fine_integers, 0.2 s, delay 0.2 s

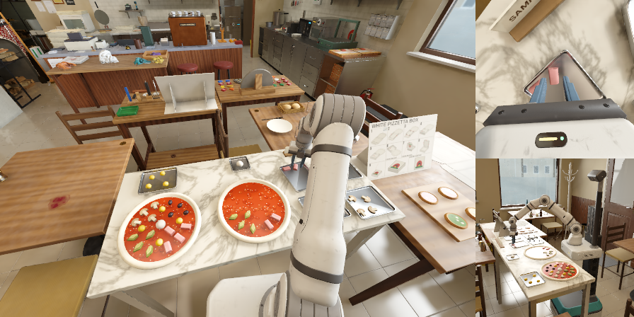R 635 -213 898, 0 -1 -100, -40 -91 1, 33. Base. Camera 7 143 1535, 74 -7 -67, -9 -100 0
63543,-21327,89840,30688,-6469,-15,3272,0,0,0

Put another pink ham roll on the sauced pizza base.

63532,-21243,89523,30697,-6409,37,3272,12,5,-5
